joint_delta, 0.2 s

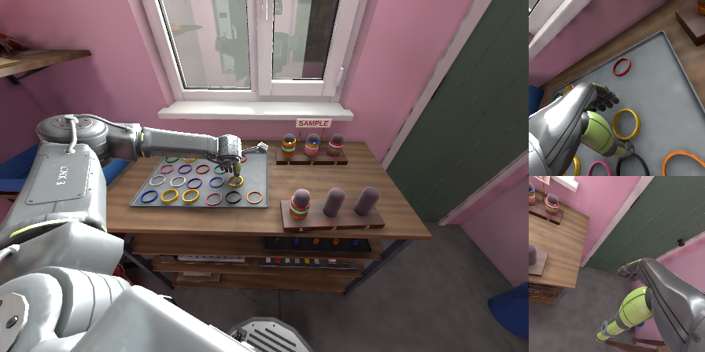R joints 115 69 -71 96 87 -98 26, 450 -385 355, 0 0 -100, 100 0 0, 96, tips 15 -12 123, 21 106 124, 4 106 125, -13 107 122, -28 104 102. L joints 102 56 -116 107 -126 76 -80, 515 330 40, -1 0 -100, -76 -65 1, 74, tips 15 -2 125, 21 -91 126, 4 -91 125, -12 -91 121, -28 -92 108. Torso joints 317. Base. Head 23 43. Camera 98 32 511, 67 28 -68, 39 -92 0

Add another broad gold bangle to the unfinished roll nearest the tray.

R501499500499500499500500 L498497488498495491509492t500496500i500504500m500505500r500506500l500505501 B500500500
